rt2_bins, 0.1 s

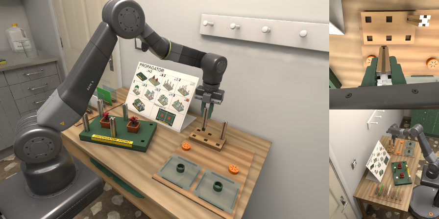R 606 -301 172, 0 0 -100, 15 -99 0, 20. Base. Camera -89 -568 600, 71 50 -50, 60 -80 4

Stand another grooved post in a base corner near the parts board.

0 123 149 128 129 128 133 254 128 128 128
